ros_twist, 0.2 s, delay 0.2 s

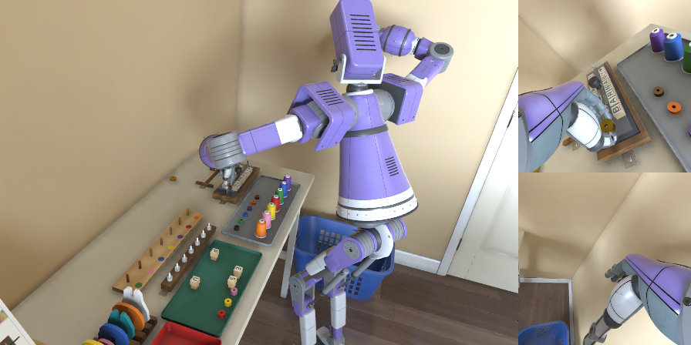R 452 -355 442, 0 0 -100, 100 0 0, 96, tips 15 -12 123, 21 106 124, 4 106 125, -13 107 122. L 386 298 67, 0 1 -100, -63 77 1, 20, tips 18 -29 124, 24 -64 125, 6 -63 124, -10 -41 58. Base. Camera -760 1061 893, 68 -55 -48, -59 -80 8

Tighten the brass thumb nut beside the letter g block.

right_twist: {linear: {x: 0.000, y: 0.000, z: 0.000}, angular: {x: 0.00, y: 0.00, z: 0.00}}
right_gripper: {position: 0.096}
right_thumb: {thumb_x: 0.000, thumb_y: 0.000, thumb_z: 0.000}
right_index: {index_x: 0.000, index_y: 0.000, index_z: 0.000}
right_middle: {middle_x: 0.000, middle_y: 0.000, middle_z: 0.000}
right_ring: {ring_x: 0.000, ring_y: 0.000, ring_z: 0.000}
left_twist: {linear: {x: 0.001, y: -0.001, z: 0.003}, angular: {x: -0.01, y: -0.01, z: -0.89}}
left_gripper: {position: 0.005}
left_thumb: {thumb_x: -0.006, thumb_y: -0.003, thumb_z: -0.001}
left_index: {index_x: 0.002, index_y: 0.007, index_z: 0.000}
left_middle: {middle_x: 0.000, middle_y: 0.000, middle_z: 0.000}
left_ring: {ring_x: 0.000, ring_y: 0.000, ring_z: 0.000}
cmd_vel: {linear: {x: 0.000, y: 0.000}, angular: {z: 0.00}}
